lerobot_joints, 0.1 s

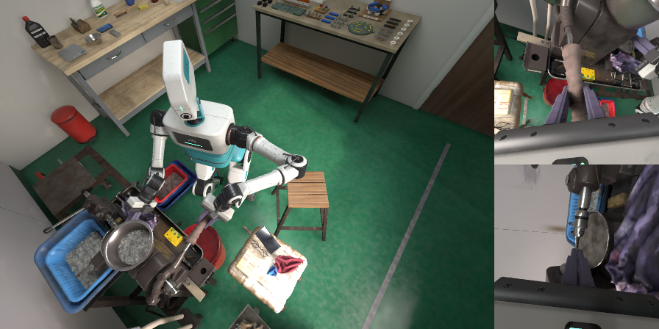R joints 48 -2 -36 104 -26 -104 131, 625 -135 225, 84 -34 -43, -40 15 -90, 2. L joints 112 68 -94 113 -70 62 42, 491 189 228, 38 -52 -77, -17 -85 49, 30. Torso joints 199. Base. Camera 673 532 1175, -47 -22 -85, -32 95 -7
{"right_j1.pos": 48.5, "right_j2.pos": -1.6, "right_j3.pos": -36.0, "right_j4.pos": 103.9, "right_j5.pos": -26.4, "right_j6.pos": -103.8, "right_j7.pos": 131.2, "right_grip.pos": 1, "left_j1.pos": 112.1, "left_j2.pos": 67.6, "left_j3.pos": -94.2, "left_j4.pos": 112.8, "left_j5.pos": -70.5, "left_j6.pos": 62.0, "left_j7.pos": 42.1, "left_grip.pos": 24, "t1.pos": 199.0, "forward.pos": 0.0, "left.pos": 0.0, "turn_left.pos": 0.0}

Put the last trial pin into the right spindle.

{"right_j1.pos": 49.0, "right_j2.pos": -1.1, "right_j3.pos": -36.8, "right_j4.pos": 102.7, "right_j5.pos": -26.3, "right_j6.pos": -103.4, "right_j7.pos": 132.3, "right_grip.pos": 0, "left_j1.pos": 112.2, "left_j2.pos": 67.2, "left_j3.pos": -94.3, "left_j4.pos": 112.8, "left_j5.pos": -70.5, "left_j6.pos": 62.0, "left_j7.pos": 43.1, "left_grip.pos": 16, "t1.pos": 199.2, "forward.pos": 0.2, "left.pos": -0.1, "turn_left.pos": 0.0}
